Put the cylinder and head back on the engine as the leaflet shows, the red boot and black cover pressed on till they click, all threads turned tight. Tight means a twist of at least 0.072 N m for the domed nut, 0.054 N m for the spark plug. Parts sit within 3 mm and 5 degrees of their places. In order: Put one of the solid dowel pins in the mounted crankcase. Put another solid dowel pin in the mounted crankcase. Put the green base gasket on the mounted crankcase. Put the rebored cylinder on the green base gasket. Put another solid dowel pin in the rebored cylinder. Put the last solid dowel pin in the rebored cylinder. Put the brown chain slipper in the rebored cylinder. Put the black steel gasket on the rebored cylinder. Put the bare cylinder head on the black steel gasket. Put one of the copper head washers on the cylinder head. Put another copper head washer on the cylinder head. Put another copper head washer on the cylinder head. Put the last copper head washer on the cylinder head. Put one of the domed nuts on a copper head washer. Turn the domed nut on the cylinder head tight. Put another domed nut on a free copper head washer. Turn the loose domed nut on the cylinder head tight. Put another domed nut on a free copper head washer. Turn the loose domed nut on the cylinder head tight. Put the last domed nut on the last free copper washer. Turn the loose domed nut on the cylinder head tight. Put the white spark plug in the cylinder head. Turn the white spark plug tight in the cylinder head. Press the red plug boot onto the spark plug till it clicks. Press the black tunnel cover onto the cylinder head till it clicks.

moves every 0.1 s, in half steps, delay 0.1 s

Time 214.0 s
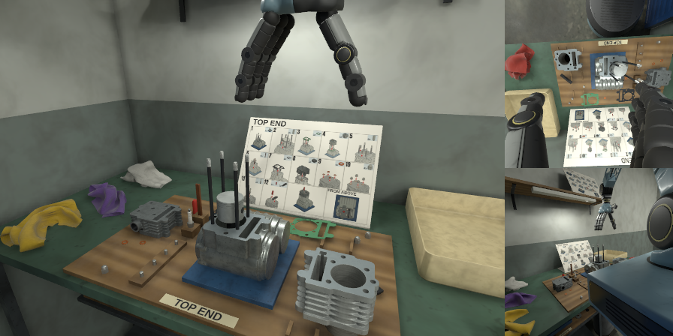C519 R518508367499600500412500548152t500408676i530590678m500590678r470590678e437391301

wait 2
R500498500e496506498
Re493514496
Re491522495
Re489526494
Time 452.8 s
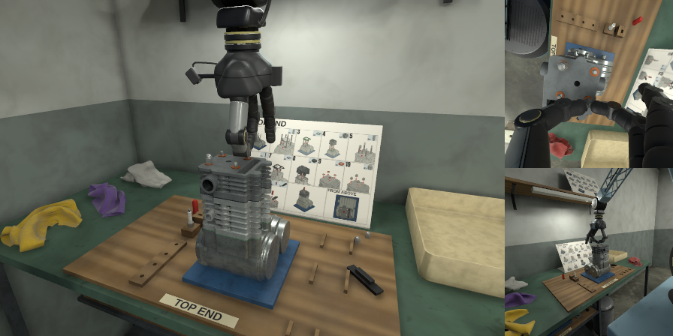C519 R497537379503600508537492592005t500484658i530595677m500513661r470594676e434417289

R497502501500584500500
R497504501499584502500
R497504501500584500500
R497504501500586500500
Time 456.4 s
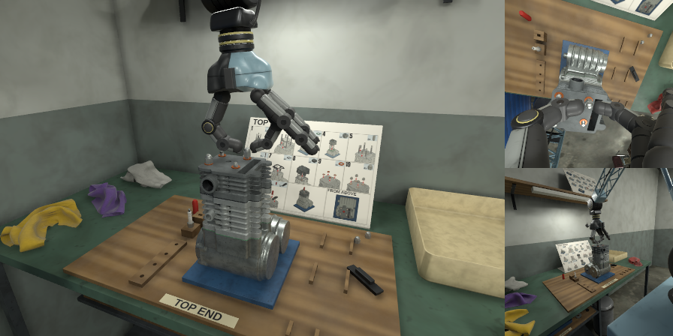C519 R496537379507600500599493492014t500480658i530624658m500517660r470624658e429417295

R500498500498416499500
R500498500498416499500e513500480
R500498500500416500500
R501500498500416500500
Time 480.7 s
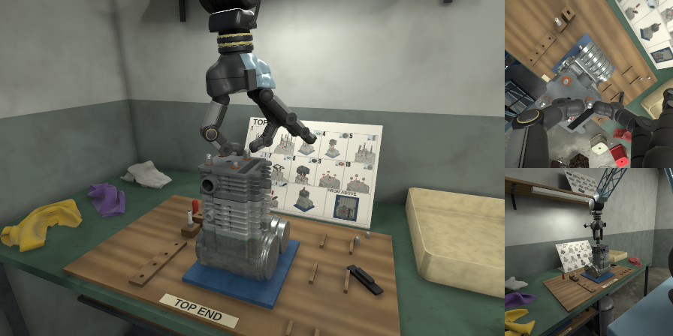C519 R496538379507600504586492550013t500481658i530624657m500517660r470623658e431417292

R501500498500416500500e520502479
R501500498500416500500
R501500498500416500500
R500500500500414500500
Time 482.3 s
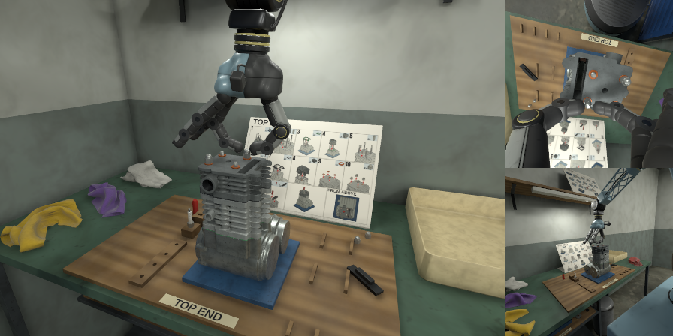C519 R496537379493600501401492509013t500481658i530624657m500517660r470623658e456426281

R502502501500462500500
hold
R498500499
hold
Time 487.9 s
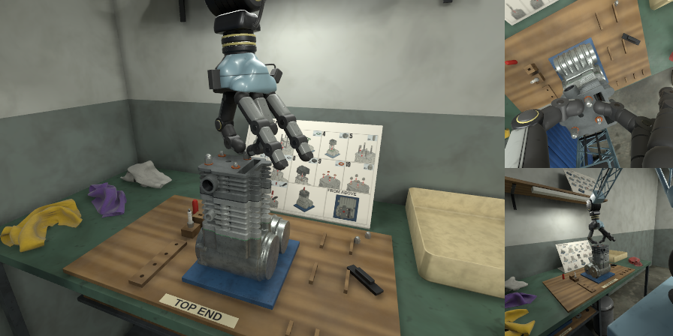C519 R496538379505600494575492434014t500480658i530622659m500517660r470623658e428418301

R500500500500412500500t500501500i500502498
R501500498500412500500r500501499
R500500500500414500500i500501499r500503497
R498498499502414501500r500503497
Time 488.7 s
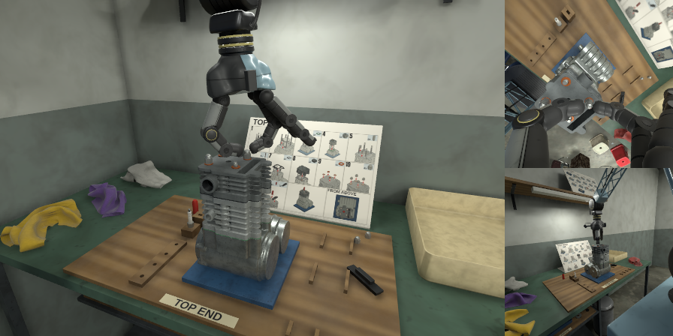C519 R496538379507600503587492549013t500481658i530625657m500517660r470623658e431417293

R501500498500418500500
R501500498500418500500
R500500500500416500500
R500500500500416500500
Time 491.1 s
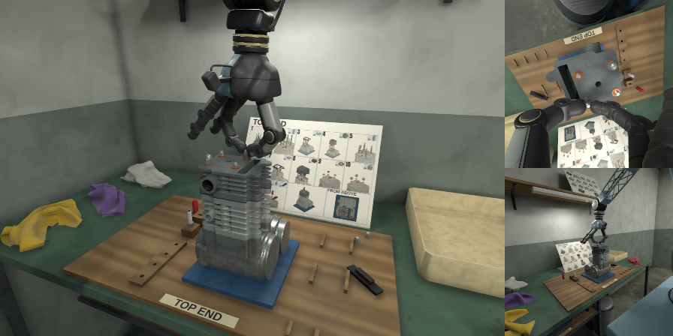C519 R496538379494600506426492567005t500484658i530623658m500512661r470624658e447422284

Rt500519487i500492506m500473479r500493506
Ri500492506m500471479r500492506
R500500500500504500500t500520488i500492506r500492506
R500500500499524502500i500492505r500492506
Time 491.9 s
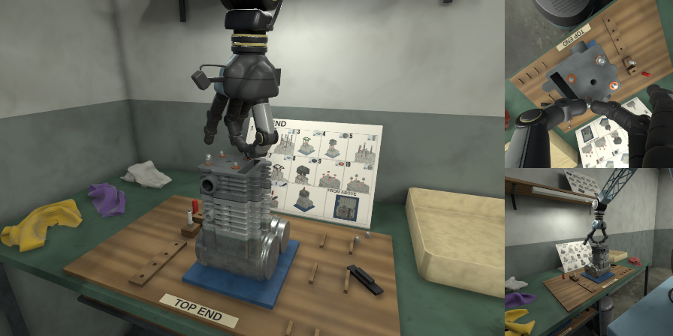C519 R496538379496600507456492590005t500485659i530604672m500513661r470605672e443420285

R499502502500562500500i500493504r500495502
R498502499500562500500r500498501
R500502500500562500500r500498501
R499500502500562500500r500496502e485496506
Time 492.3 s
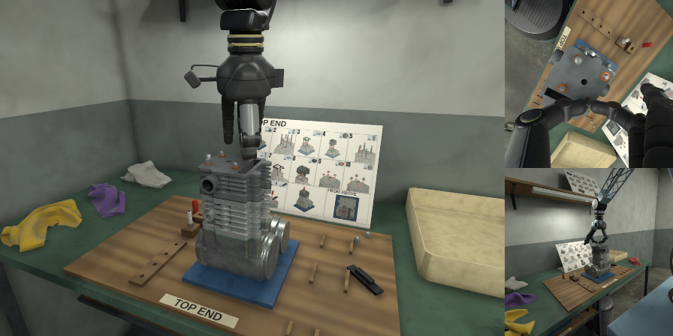C519 R496538379500600508499492600005t500485659i530597676m500513661r470601674e438418288

R497500501500562500500t500519487r500497501
R497502501502562501500
R499502502500560500500i500499500m500470477r500498501
R499500502500560500500
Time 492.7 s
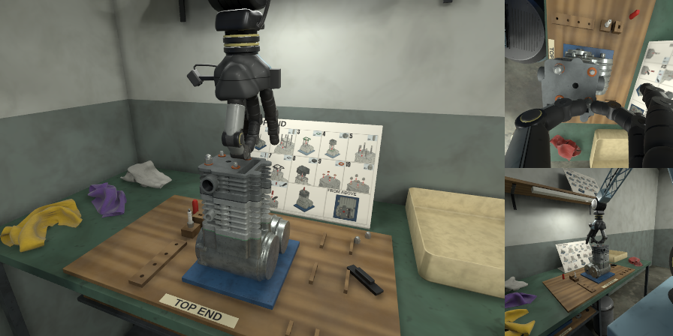C519 R496538379503600507542492591005t500485659i530597676m500513661r470597675e435417289

R499500502500562500500
R497502501500562500500i500498500r500498500
R497502501500562500500
R497500501500562500500
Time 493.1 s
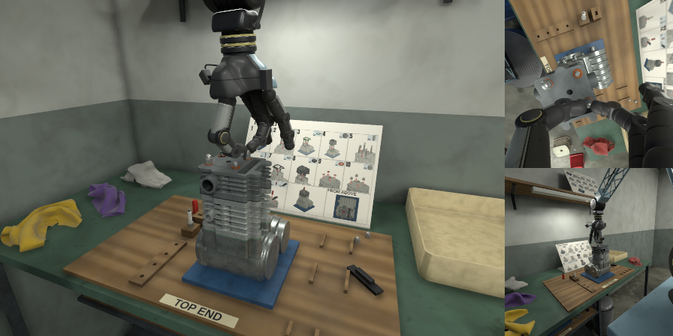C519 R497538379506600505576492564005t500485659i530594676m500513661r470594676e432417292

R497500501500562500500
R497502501500562500500
R497502501500562500500
R497500501502564501500
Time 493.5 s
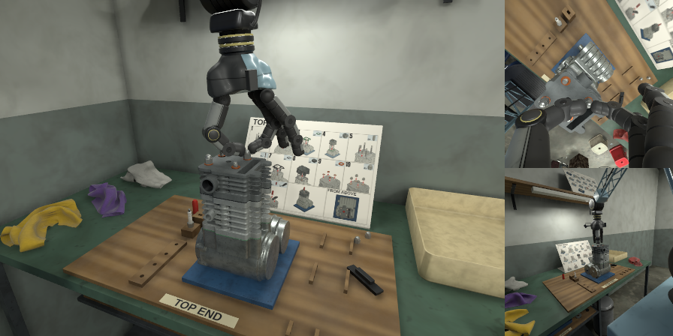C519 R497538379508600502596492526005t500485659i530594676m500513661r470594676e430417295

R497500501502564501500
R498502499500564500500
R498502499499562502500e503504511
R498502499499562502500
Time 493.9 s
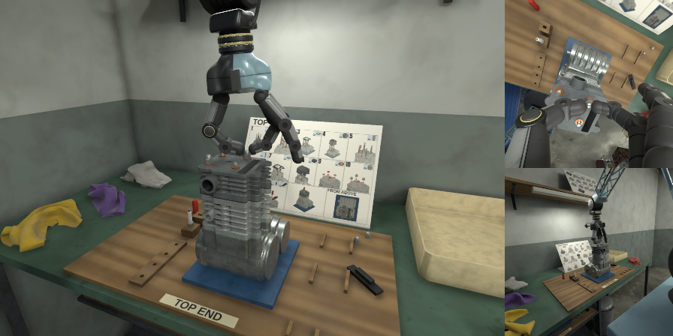C519 R496538379507600499598492483006t500485659i530594676m500514662r470594676e429417297

R498502499499564502500
R498502499498564499500
R499502502500562500500
R499502502500562500500
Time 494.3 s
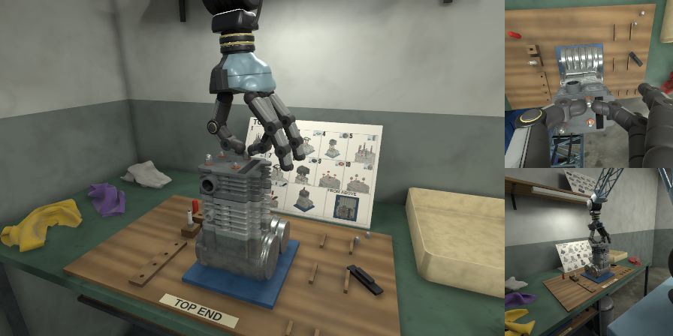C519 R496538379506600496581493442005t500485659i530594676m500514662r470594676e428418300

R499502502500558500500
R500502500500538500500t500518488m500469475
hold
R498502499
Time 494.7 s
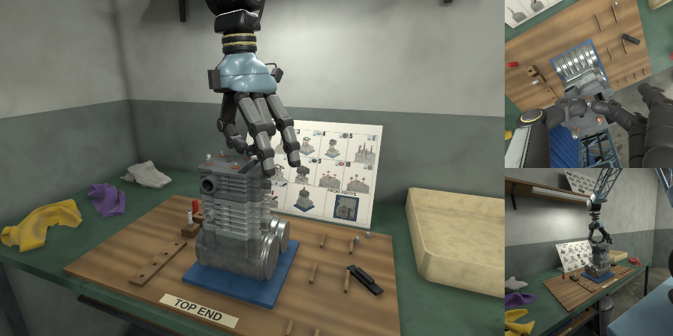C519 R496538379505600494562493422005t500485659i530594676m500514662r470594676e428418301

hold
R498502499500504500500
R500502500499526502500
R500502500499548502500
R502502501498560499500
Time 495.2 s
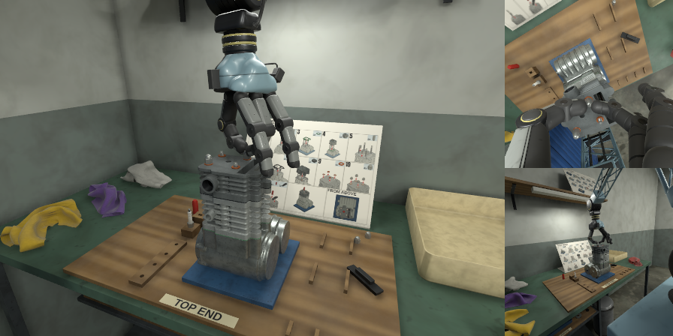C519 R496538379503600494553493416006t500485659i530594676m500514662r470594676e428419303

R501502498498562499500
R500502500500562500500
R500502500500562500500e505504507
R500502500500564500500
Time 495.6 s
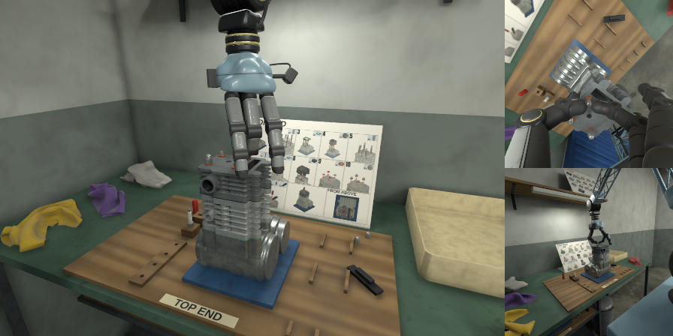C519 R497538379501600493513493401006t500484660i530594676m500514662r470594676e428419305

R500502500499558502500
R500502500499538502500
hold
hold
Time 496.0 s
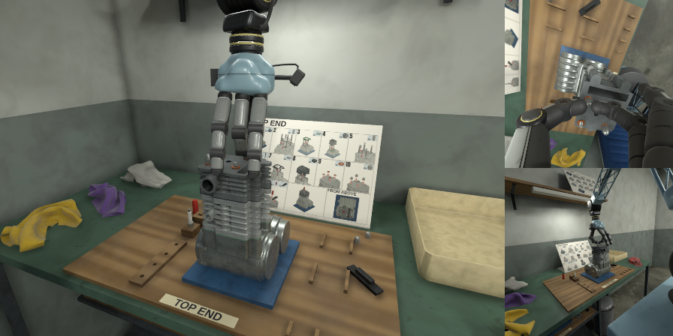C519 R496538379498600492480492402005t500485659i530594676m500513661r470594676e428420306

hold
R500500500t500510494m500483489
R500498500t500500501m500499500
Rt500499500m500501500
R502496501501498498500m500501500
R506488501501490498500
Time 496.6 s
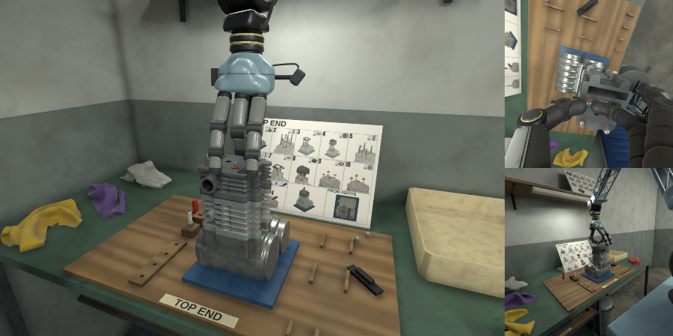C519 R496537379498600492480492402006t500484660i530594676m500514662r470594676e428420306

R514480503500476500500t500499500i500502499m500501500r500502499
R527488508500450500500t500496499i500512495m500504499r500511495
R539506512500428500500t500494499i500520489m500506499r500516491
R546518516500416500500t500496499m500504499r500520488
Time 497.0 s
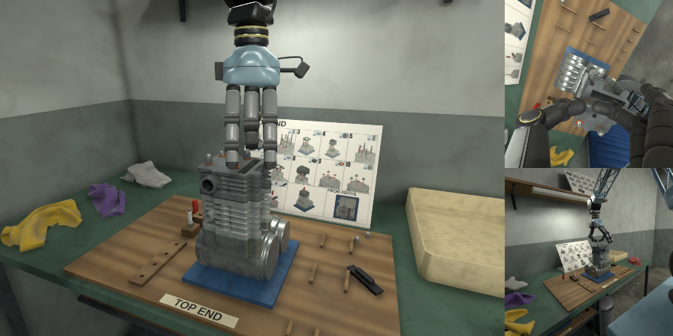C519 R501535380501600492512492401012t500481659i530605671m500517661r470603672e431421306

R546520516500414500500i500516489r500519488
R548518517500412500500i500512491r500514490
R547518514501412498500i500510493r500508494e542516498
R548518517501412498500r500504497e545516493
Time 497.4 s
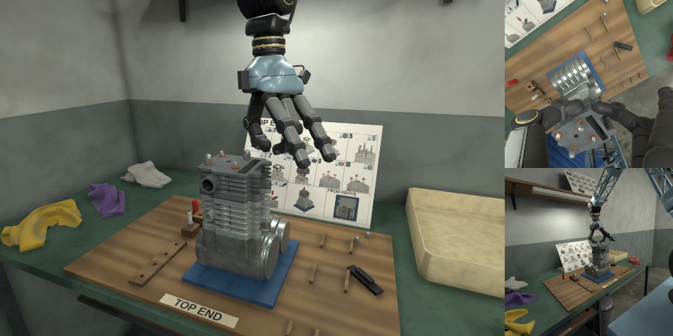C519 R511539384504600494568492427016t500479658i530621660m500519660r470623659e439424308

R547518514501412498500i500503497r500502498
R549518515500410500500
R547518514500412500500r500501499
R549518515502412501500r500504496
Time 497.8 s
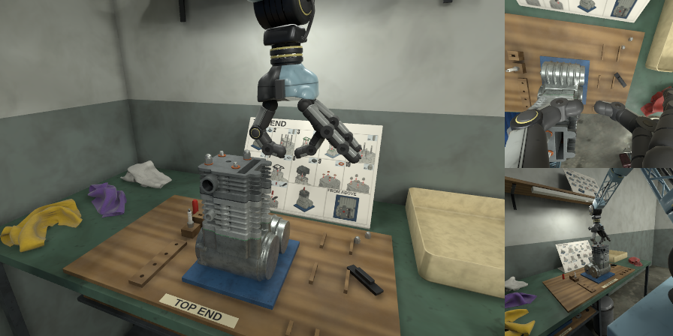C519 R521543387507600497598493481016t500479658i530624657m500519660r470622660e449429307

R549516515503412499500r500504496
R549518515501412498500e557528483
R547518514500412500500
R548518512500412500500r500503497
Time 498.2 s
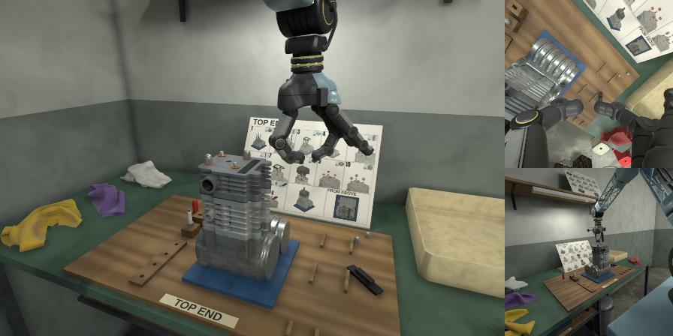C519 R531547391506600502590493542016t500479658i530624657m500519660r470622660e460435304

R550518513500412500500r500503497
R549518515500412500500
R550518516500412500500
R550518516503412499500r500503497e564554487
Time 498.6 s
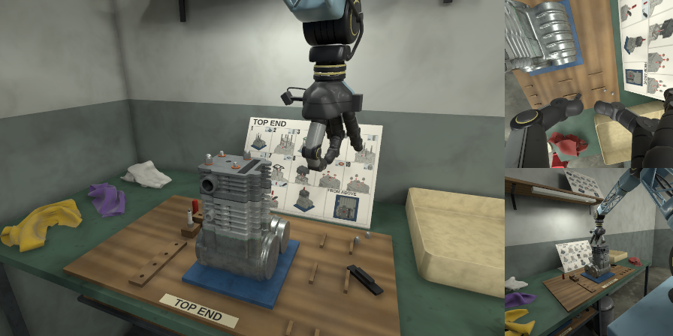C519 R541550394503600505548494588016t500479658i530624657m500519660r470621660e473444303

R548518517501412498500e565560490
R549518515500412500500
R549518515500412500500r500503497
R547518514500412500500
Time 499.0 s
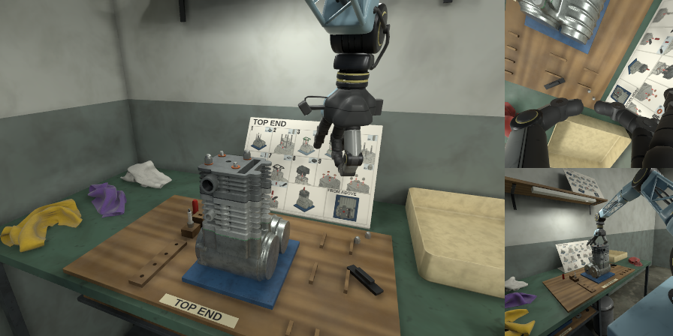C519 R551554397499600506487493599016t500479658i530624657m500519660r470620662e486457302

R547518514501414498500r500503497
R546518516499418497500r500503497
R544518515499420497500r500506494
R541518516498420499500
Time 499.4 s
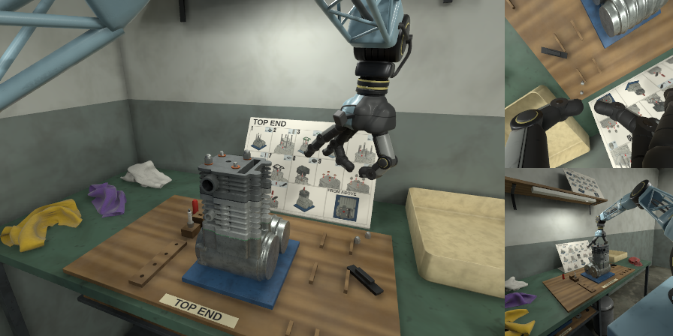C519 R560557400496600505433494574016t500479658i530624657m500519660r470618663e494470306

R544518515500420500500r500507494
R543520517500420500500e525578538
R542524514499422497500r500503497e522578539
R539542512499428497500r500503497e517578539
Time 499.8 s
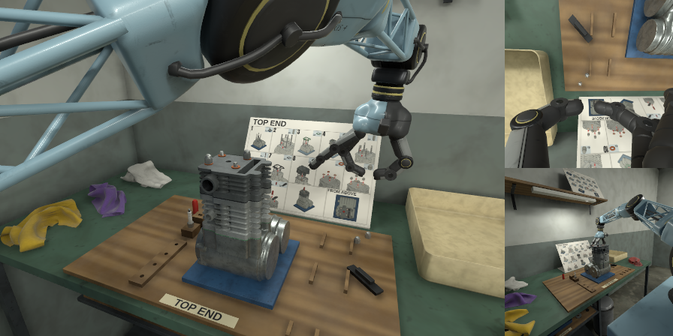C519 R569561403493600502404493527016t500479658i530624657m500519660r470622659e499486314

R532582513499440497500r500503497e516580534
R522616510501456498500r500503497
R513630505501478498500r500505496
R504616502
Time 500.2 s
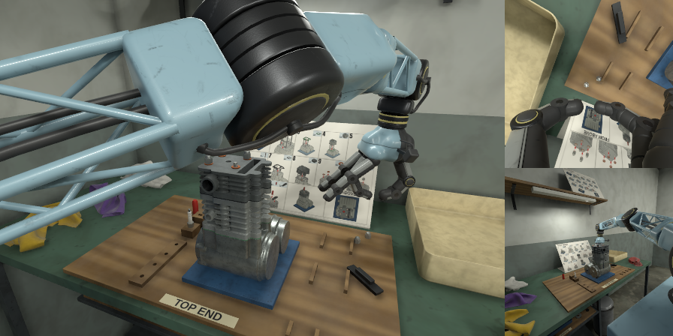C519 R574582405493600500400493494016t500479658i530624657m500519660r470621661e502502319

R497590501
R498562499
R500528500500500500500
R500508500
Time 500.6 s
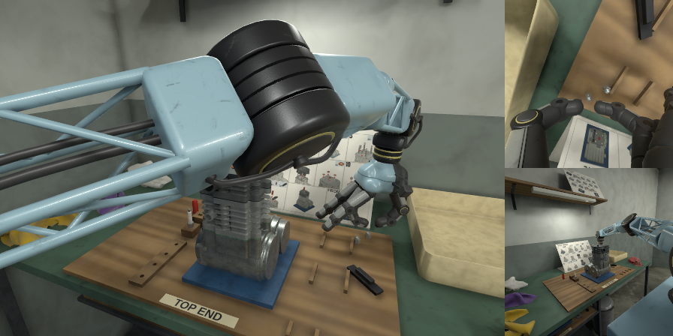C519 R574596405494600500400494494016t500479658i530624657m500519660r470623658e504508319

hold
hold
R496512503
R493526508499500497500
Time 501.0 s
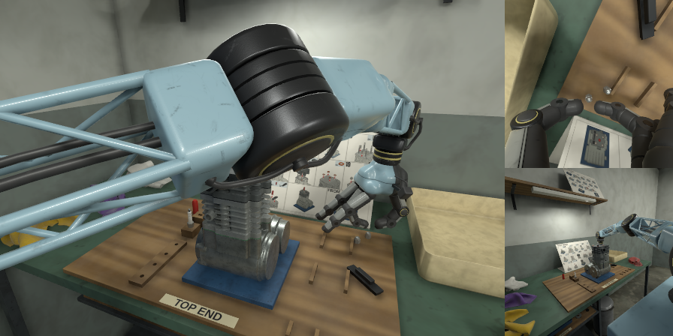C519 R574596406494600500400494494016t500479658i530624657m500519660r470624658e504508319

R494532506
R496526503
R500516500
R500506500
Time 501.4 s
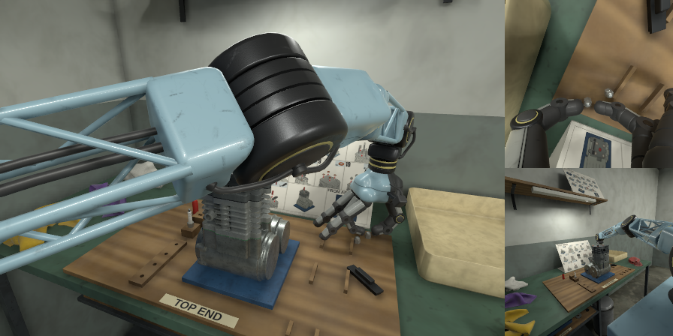C519 R573602406495600499400495494016t500479658i530624657m500519660r470624658e504510320

hold
Rt500502500m500498500r500501499
Rt500505500m500494500
hold
Rt500505500m500494500
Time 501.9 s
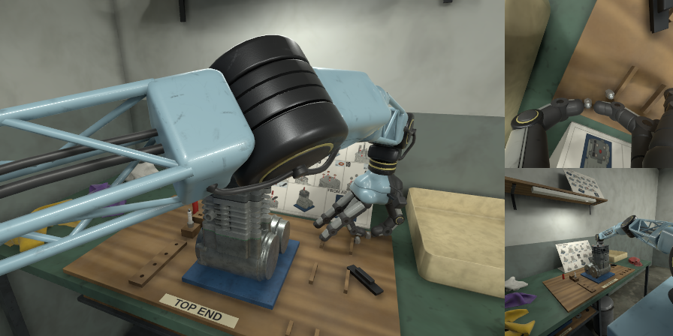C519 R573602406495600499400495494011t500481658i530624657m500516661r470623659e504510320

Rt500504500m500494500
Rt500499499m500498499
Rt500501498i500498502m500496497r500501499
Ri500496504m500495496r500498502
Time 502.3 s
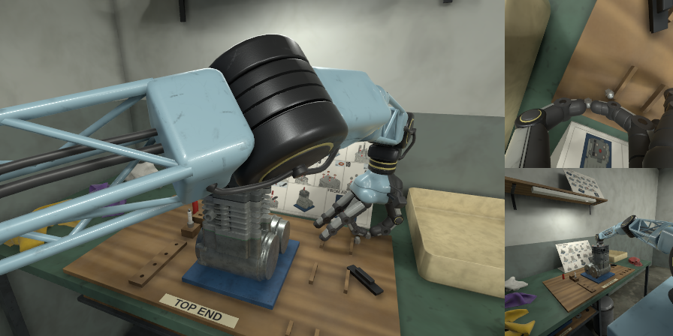C519 R573602406495600499400495494006t500483658i530624657m500512660r470622659e504510320

Rt500504498i500494505m500495497r500496503
Ri500492506m500494497r500495504
Rt500505498i500492506r500494504
Ri500492506m500493496r500496503
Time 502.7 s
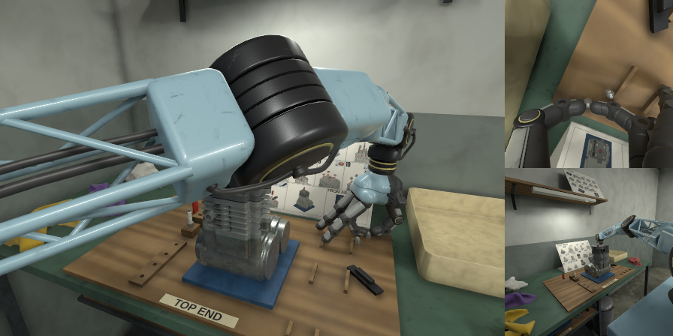C519 R573602406495600499400495494005t500483658i530616664m500512660r470613666e504510320

Rt500505497i500492505m500492496r500497502
R500496500i500492505r500499501
R500474500i500492505
R500444500i500492505r500500499
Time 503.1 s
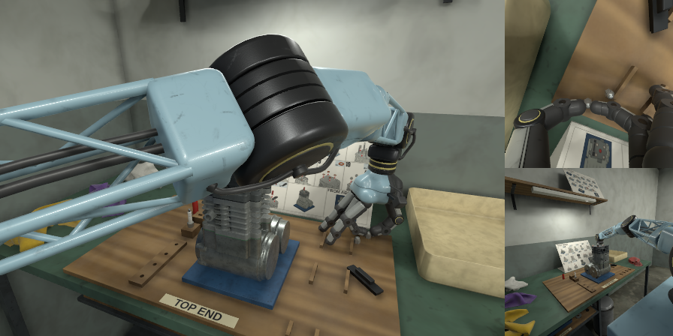C519 R573600406495600499400495494005t500483658i530606670m500512660r470609670e504509320

R498408499i500492504e495462493
R498386499500498500500i500491504r500499501
R501370498i500493503r500493504
R498362499499498502500
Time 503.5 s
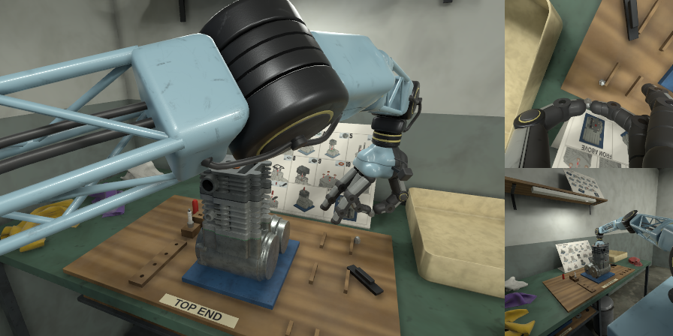C519 R573579406495600500400495493005t500483658i530596675m500512660r470607671e502499319

R492360498499498502500r500497502
R486362492500496500500i500499501r500497501
R467368482
R445378472500498500500r500499500e485408444
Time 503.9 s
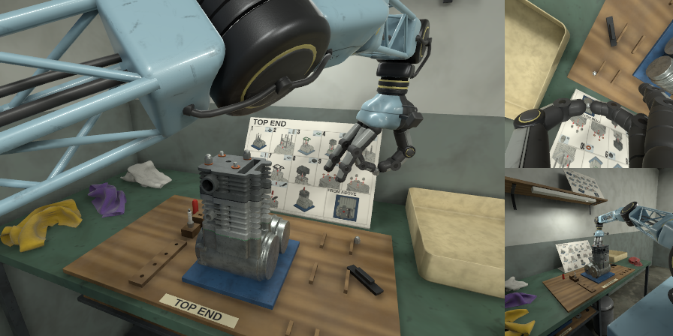C519 R570551405495600500400495491005t500483658i530595676m500512660r470600674e497486318

R426404464499498502500r500497501e483402422
R416430461r500496502e478404415
R408454456499498502500e473406412
R401470453e467412411
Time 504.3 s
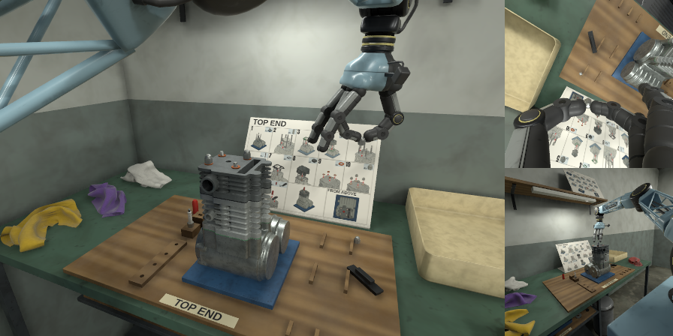C519 R554535397496600499401496490005t500483658i530595676m500512660r470596676e493465301

R394480449501498503500e461416413
R384484446501496503500e454418413
R377484442e443418416
R372484439e436420422
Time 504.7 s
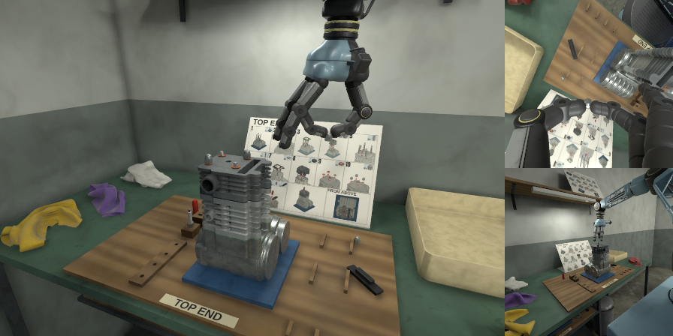C519 R531531385496600500401496488005t500483658i530594676m500512660r470596676e482447283

R372486439499498502500
R372486439
R373486440500498504500
R382490445500498504500
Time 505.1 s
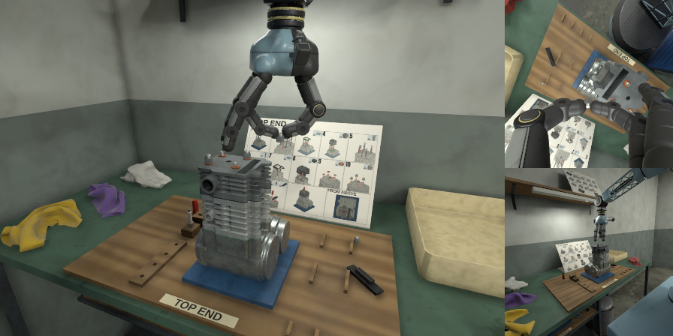C519 R505528373496600499401496487005t500483658i530594676m500512660r470596676e465431269

R402502451e430456457
R438524471499498502500e468482476
R476540489e504504493
R500532500e518510501
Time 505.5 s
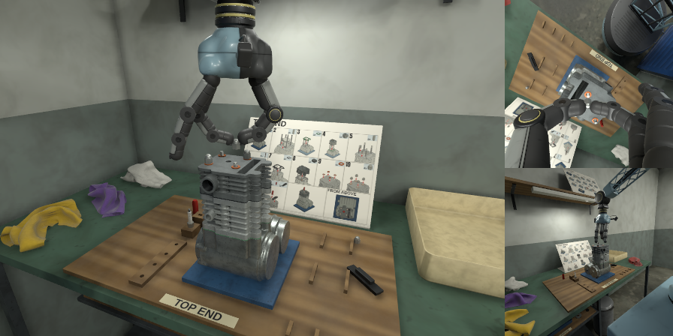C519 R491532366496600499401496486005t500483658i530594676m500512660r470596676e456426264

R502512501e511506501
Re504500500
hold
hold
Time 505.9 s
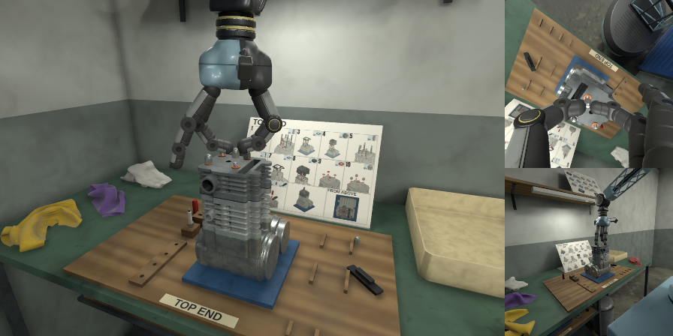C519 R491533366495600499401495486005t500483658i530594676m500512660r470596676e458426264

R500502500
R499506502t500506496m500491495r500499500
R499512502m500490495
R498512504t500507496
